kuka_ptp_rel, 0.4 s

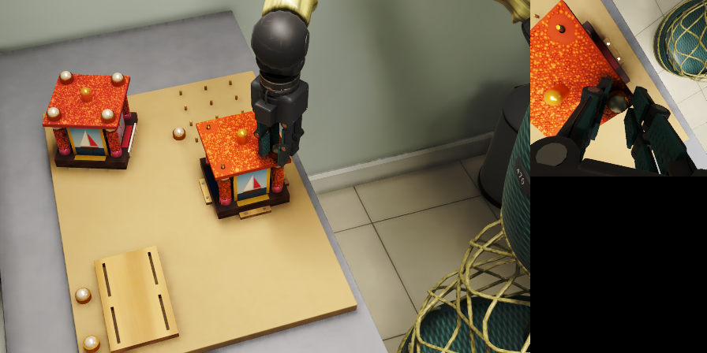R joints 125 46 58 127 -73 -72 -157, 574 -148 163, 0 0 -100, -75 66 0, 28. Torso joints 595. Camera 691 693 1077, -7 -64 -76, -99 11 0

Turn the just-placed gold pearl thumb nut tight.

PTP_REL {A1 1.00, A2 -0.32, A3 -1.13, A4 0.03, A5 0.46, A6 0.79, A7 8.46}
GRIP(18.1)
